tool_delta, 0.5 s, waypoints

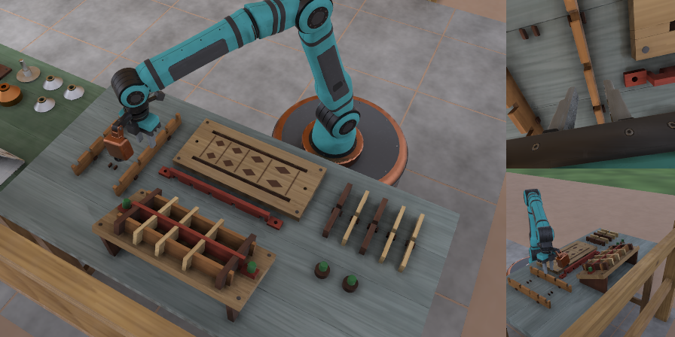R -333 1092 896, 0 100 0, 88 0 -48, 37. Camera 1175, 0 81 59, 100 0 0

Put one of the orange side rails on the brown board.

R500500549500500500500
